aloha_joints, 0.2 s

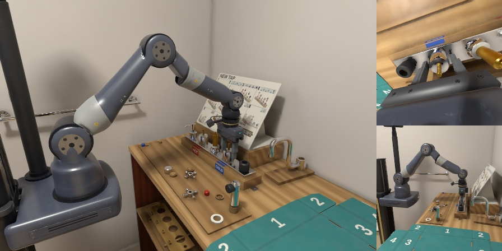R joints 5 53 64 0 63 -5, 616 -53 81, 0 0 -100, 0 100 0, 56. Torso joints 550. Base. Camera 51 -730 510, 46 82 -34, 87 -49 -1
[0.095, 0.930, 1.121, -0.002, 1.093, -0.096, 0.51, 0.550, 0.000, 0.000, 0.000]

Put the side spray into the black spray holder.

[0.097, 0.897, 1.114, -0.002, 1.132, -0.098, 0.51, 0.550, 0.000, 0.000, 0.000]
